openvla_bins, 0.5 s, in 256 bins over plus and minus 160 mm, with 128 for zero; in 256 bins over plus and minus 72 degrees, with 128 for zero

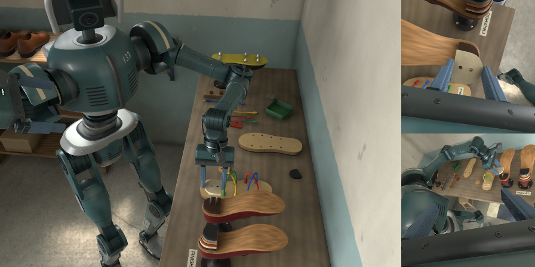R -325 -61 783, 70 5 71, 38 81 -44, 110. L 39 153 1078, -4 92 39, -99 -7 8, 49. Base. Camera 1809, 0 -76 -65

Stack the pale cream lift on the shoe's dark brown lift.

128 128 128 128 128 128 255 127 146 128 128 129 129 90 128 128 128
